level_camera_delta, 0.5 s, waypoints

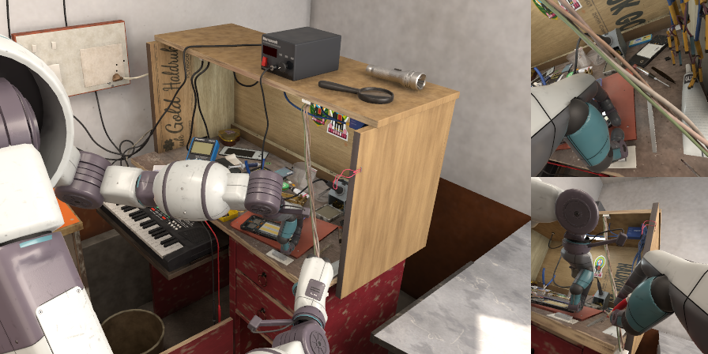R 123 765 972, 7 50 86, 36 -82 45, 0, tips 22 43 153, 25 70 155, 9 56 79. L 90 816 1134, 8 100 -2, -35 0 -94, 0, tips 24 -45 134, 27 -71 135, 9 -55 93. Base. Camera 1592, 1 47 88, 100 -3 0

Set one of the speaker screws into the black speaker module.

Rt501510497i502491497m500500500 L517502499t500500500i500500500m500500500 B500500500
